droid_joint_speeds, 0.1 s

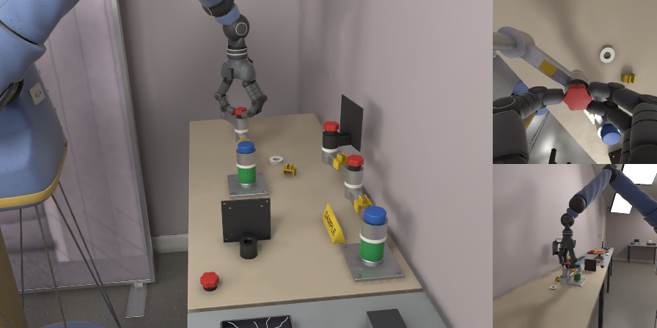R joints 136 -3 -138 106 -33 33 -123, 692 101 161, 0 -2 -100, 75 -66 2, 32, tips 0 -27 159, 15 28 160, -15 26 161. Torso joints 651. Base. Camera 447 -1354 712, 16 88 -44, 98 -19 -3

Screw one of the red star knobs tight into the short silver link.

[-0.06, 0.07, 0.13, 0.02, -0.21, -0.08, -0.13, 0.79, 0.000, -0.027, 0.002, 0.000, -0.013, 0.012, 0.000, -0.011, 0.000, -0.008, 0.000, 0.000, 0.00]
